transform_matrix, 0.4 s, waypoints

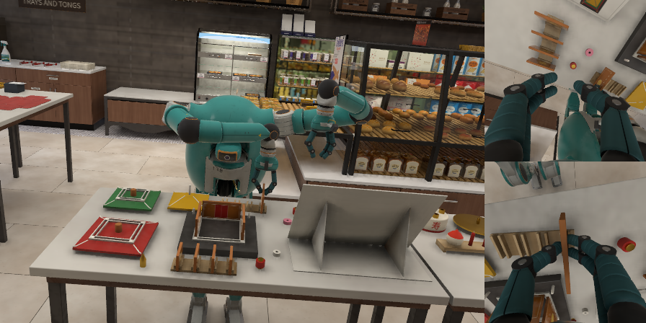R 325 136 76, 0 0 -100, 15 99 0, 3, tips 0 -11 145, 12 9 147, -12 10 147. L 402 311 263, 0 0 -100, 26 -97 0, 24, tips 0 21 145, 12 -20 147, -12 -20 147. Base. Camera 1758 -86 678, -94 8 -32, 6 99 8
right matrix: -0.988 0.154 -0.004 0.325 0.154 0.988 -0.003 0.136 0.003 -0.004 -1.000 0.076; gripper: 0.003; thumb: 0.000 -0.011 0.145; index: 0.012 0.009 0.147; middle: -0.012 0.010 0.147
left matrix: 0.966 0.260 0.001 0.402 0.260 -0.966 -0.004 0.311 0.000 0.005 -1.000 0.263; gripper: 0.024; thumb: 0.000 0.021 0.145; index: 0.012 -0.020 0.147; middle: -0.012 -0.020 0.147
base: 0.000 0.000 0.000

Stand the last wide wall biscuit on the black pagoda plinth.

right matrix: -0.988 0.153 -0.003 0.325 0.153 0.988 -0.002 0.136 0.003 -0.003 -1.000 0.100; gripper: 0.000; thumb: 0.000 0.002 0.140; index: 0.012 -0.001 0.143; middle: -0.012 0.001 0.143
left gripper: 0.025
